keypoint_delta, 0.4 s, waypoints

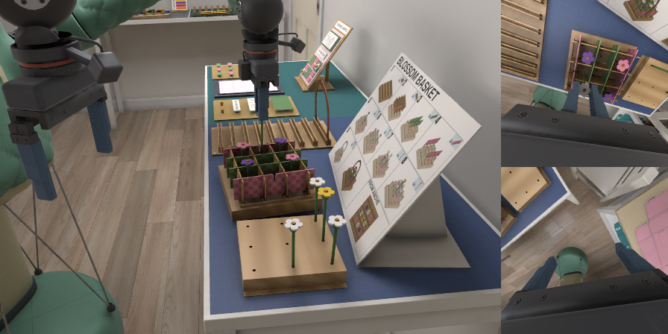R -224 250 469, 0 100 0, -26 0 -97, 110. L 14 341 857, 0 100 0, 20 0 -98, 19. Camera 516, -1 48 87, 100 3 0

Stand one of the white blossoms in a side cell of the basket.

R500500500 L500527502499500504501500495
